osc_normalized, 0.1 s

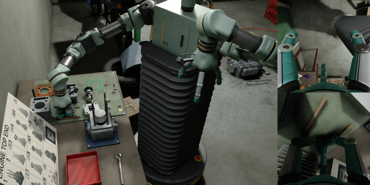R 594 -263 5, 0 0 -100, 43 90 0, 5, tips 0 -11 131, 10 6 131, -9 5 132. L 339 302 386, 0 0 -100, 0 -100 0, 142, tips 0 82 147, 71 -41 147, -71 -41 147. Base. Camera 1050 670 971, -57 -53 -63, -70 71 3

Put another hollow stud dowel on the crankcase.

[0.001, 0.002, 0.055, 0.000, 0.001, 0.007, 1.00, 0.000, 0.000, 0.000, 0.000, 0.000, 0.000, 0.000, 0.000, 0.000, 0.000, 0.000, 0.000, 0.000, 0.000, 0.000, -1.00, 0.000, 0.000, 0.000, 0.000, 0.000, 0.000, 0.000, 0.000, 0.000, 0.000, 0.000, 0.000]
